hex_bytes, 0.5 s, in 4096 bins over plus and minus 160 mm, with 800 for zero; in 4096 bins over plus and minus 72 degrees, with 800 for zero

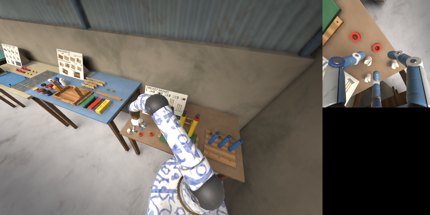R -183 786 471, 1 100 -1, -100 1 1, 61, tips 0 -38 146, 33 19 146, -33 19 146. Base. Camera 917, 0 75 66, 100 0 0

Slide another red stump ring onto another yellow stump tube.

7DD838B218078037E6915800800800800800800800800800800800800
